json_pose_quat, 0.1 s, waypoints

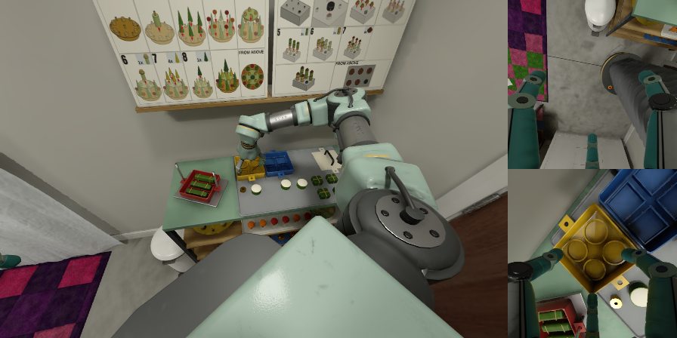R 517 -369 85, 25 -15 -96, -93 24 -28, 97, tips 0 -57 146, 49 28 147, -49 28 146. L 369 288 336, 0 0 -100, 19 -98 0, 142, tips 0 82 147, 71 -41 147, -71 -41 147. Base. Head -39 48. Camera 86 -50 633, 52 -42 -74, -63 -78 0
{"right": {"position": [0.517, -0.369, 0.085], "rotation": [0.057, -0.602, 0.784, -0.137], "gripper": 0.097, "thumb": [0.000, -0.057, 0.146], "index": [0.049, 0.028, 0.147], "middle": [-0.049, 0.028, 0.146]}, "left": {"position": [0.369, 0.288, 0.336], "rotation": [0.001, 0.996, 0.095, -0.001], "gripper": 0.142, "thumb": [0.000, 0.082, 0.147], "index": [0.071, -0.041, 0.147], "middle": [-0.071, -0.041, 0.147]}, "base": [0.000, 0.000, 0.000], "head": [-0.684, 0.837]}

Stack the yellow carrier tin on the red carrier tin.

{"right": {"position": [0.528, -0.376, 0.049], "rotation": [0.017, -0.608, 0.792, -0.044], "middle": [-0.049, 0.029, 0.146]}, "head": [-0.676, 0.837]}
